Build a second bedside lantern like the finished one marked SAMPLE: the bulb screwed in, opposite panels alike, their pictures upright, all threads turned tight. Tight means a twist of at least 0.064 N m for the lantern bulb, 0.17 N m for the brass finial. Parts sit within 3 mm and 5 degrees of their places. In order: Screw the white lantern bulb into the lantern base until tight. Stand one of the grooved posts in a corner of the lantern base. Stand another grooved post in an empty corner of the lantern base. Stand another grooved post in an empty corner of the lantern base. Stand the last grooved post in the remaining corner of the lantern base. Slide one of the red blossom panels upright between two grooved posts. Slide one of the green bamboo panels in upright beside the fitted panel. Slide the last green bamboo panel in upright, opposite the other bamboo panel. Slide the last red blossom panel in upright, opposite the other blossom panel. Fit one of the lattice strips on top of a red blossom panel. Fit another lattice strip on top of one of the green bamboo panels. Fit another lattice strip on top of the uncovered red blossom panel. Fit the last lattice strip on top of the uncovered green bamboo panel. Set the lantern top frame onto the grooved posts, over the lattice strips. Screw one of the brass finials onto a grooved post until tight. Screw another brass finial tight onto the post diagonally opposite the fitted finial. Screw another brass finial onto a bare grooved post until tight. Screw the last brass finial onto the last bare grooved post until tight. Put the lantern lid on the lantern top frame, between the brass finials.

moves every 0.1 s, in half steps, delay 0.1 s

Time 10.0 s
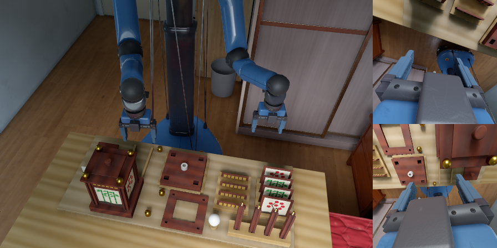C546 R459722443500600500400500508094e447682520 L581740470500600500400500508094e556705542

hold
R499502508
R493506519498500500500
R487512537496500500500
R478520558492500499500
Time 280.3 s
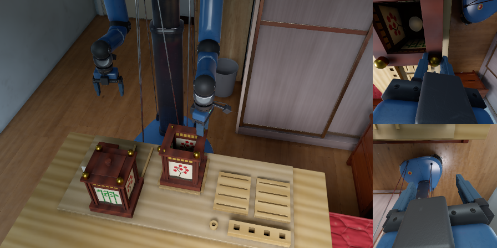C546 R416742527500600500400500503094e422701605 L517738466500600500533500594031e525695544

L500498500500388500500
L500498500500388500500
L500498500500386500500
L500498500500388500500
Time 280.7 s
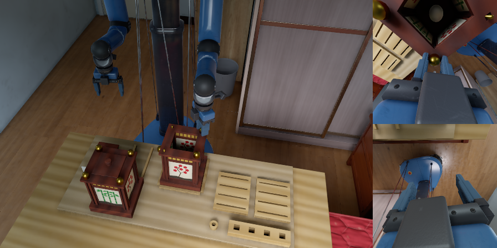C546 R416742527500600500400500503094e422701605 L517737466500600500449500586031e525695544

L500498500500388500500
L500500500500388500500
L500500502500386500500
L500500502500390500500
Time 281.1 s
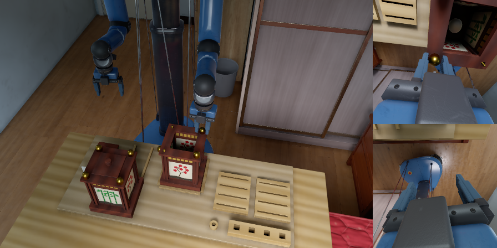C546 R416742527500600500400500503094e422701605 L517737466500600500401500516031e525695544

L500500500500414500500
L500500500500442500469
L500498500500470500500
hold
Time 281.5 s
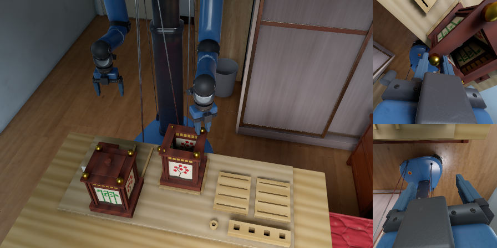C546 R416742527500600500400500503094e422701605 L517737467500600500409500460031e525695544

L500500500
hold
hold
L500500500500506500500
L500502500500544500500
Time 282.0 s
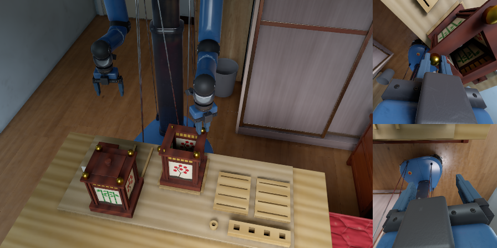C546 R416742527500600500400500503094e422701605 L517737467500600500409500458023e525695544

L500504500500584500500
L500506500500600500500
L500508500500604500500
L500508500500604500500
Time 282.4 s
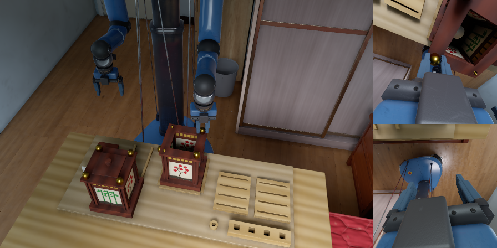C546 R416742528500600500400500503094e422701605 L517737467500600500400500510023e525695544

L498508500502604500500
L498508500502606500500
L498508500500606500500
L498508500500606500500
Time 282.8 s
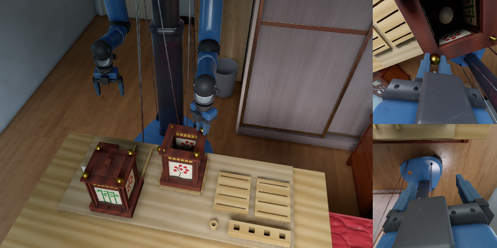C546 R416742528500600500400500503094e422701605 L517737466500600500437500578023e525695544

L496508502500606500500
L496508502500606500500
L496508502502606500500
L498506502502606500500
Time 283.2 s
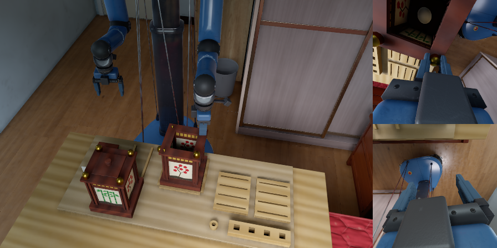C546 R416742527500600500400500503094e422701605 L517737466500600500512500599024e525695544

L500504500500606502500
L500504500500606502500
L500504498500604500500
L500502498500586500500
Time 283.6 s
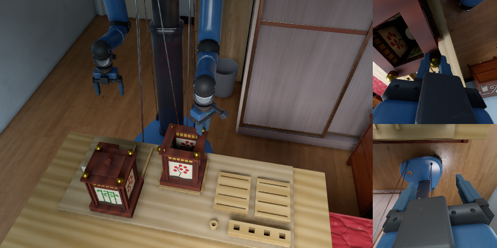C546 R416742528500600500400500503094e422701605 L517738467500600500579500561024e525695544

L498502498500564500500
L498502498500544500500
L498502500500530500500
L498502500500516500500
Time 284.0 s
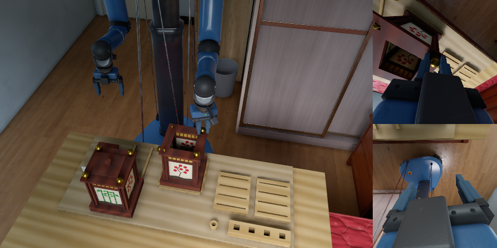C546 R416742527500600500400500503094e422701605 L517738467500600500599500515023e525695544

hold
hold
L498502498500502500512
hold
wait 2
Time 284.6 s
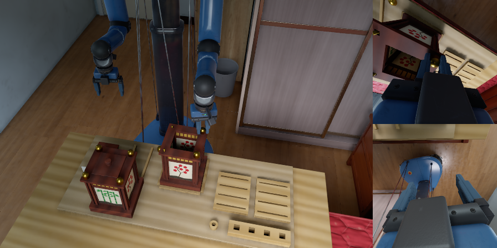C546 R416742527500600500400500503094e422701605 L517738467500600500600500509023e525695544

hold
L498500500
L500492500
L500480502
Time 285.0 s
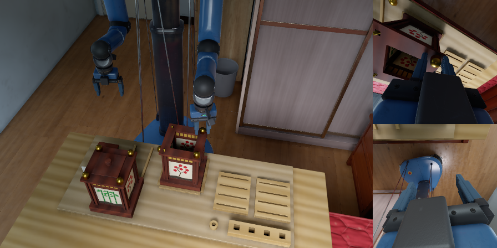C546 R416742527500600500400500503094e422701605 L516738466500600500600500508035e525695544

L498468500500496500503
L494460496500490500500
L486466488500478500500
L473482479500462500500
